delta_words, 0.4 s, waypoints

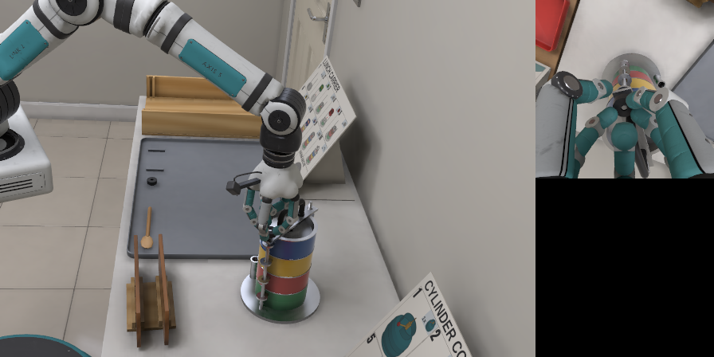R 77 760 1037, 0 100 0, 32 0 95, 31, tips 0 -35 146, 16 -5 147, 10 11 146, 12 -17 93, -15 -6 147. Base. Camera 997, 5 53 85, 100 -9 0

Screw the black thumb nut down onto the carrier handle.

R right 2 up 2 near 1 cw 15 open 7t500500500i500501500m499512505r500500500l500501499 B500500500
